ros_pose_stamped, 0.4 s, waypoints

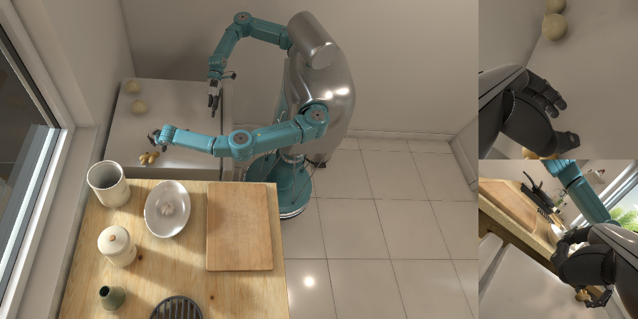R 470 28 967, 8 46 -88, 15 87 47, 0, tips 32 78 95, 29 110 122, 5 40 64. L 698 187 891, 1 0 -100, -71 70 -1, 35, tips 15 -20 125, 21 -72 126, 4 -69 125. Camera 492 1008 2086, -11 -54 -84, -99 3 11
right_pose: {position: {x: 0.4699, y: 0.0281, z: 0.9672}, orientation: {x: 0.084, y: 0.967, z: 0.241, w: 0.021}}
right_gripper: {position: 0.0000}
right_thumb: {thumb_x: 0.0324, thumb_y: 0.0778, thumb_z: 0.0948}
right_index: {index_x: 0.0285, index_y: 0.1098, index_z: 0.1217}
right_middle: {middle_x: 0.0053, middle_y: 0.0402, middle_z: 0.0639}
left_pose: {position: {x: 0.6982, y: 0.1867, z: 0.8909}, orientation: {x: -0.387, y: 0.922, z: -0.002, w: 0.005}}
left_gripper: {position: 0.0353}
left_thumb: {thumb_x: 0.0150, thumb_y: -0.0203, thumb_z: 0.1247}
left_index: {index_x: 0.0212, index_y: -0.0716, index_z: 0.1262}
left_middle: {middle_x: 0.0044, middle_y: -0.0695, middle_z: 0.1253}

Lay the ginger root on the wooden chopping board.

right_thumb: {thumb_x: 0.0328, thumb_y: 0.0782, thumb_z: 0.0947}
right_index: {index_x: 0.0285, index_y: 0.1098, index_z: 0.1218}
right_middle: {middle_x: 0.0053, middle_y: 0.0407, middle_z: 0.0637}
left_pose: {position: {x: 0.7034, y: 0.1941, z: 0.9043}, orientation: {x: -0.480, y: 0.877, z: -0.001, w: 0.005}}
left_gripper: {position: 0.0885}
left_thumb: {thumb_x: 0.0149, thumb_y: 0.0057, thumb_z: 0.1246}
left_index: {index_x: 0.0212, index_y: -0.1003, index_z: 0.1255}
left_middle: {middle_x: 0.0044, middle_y: -0.0998, middle_z: 0.1255}
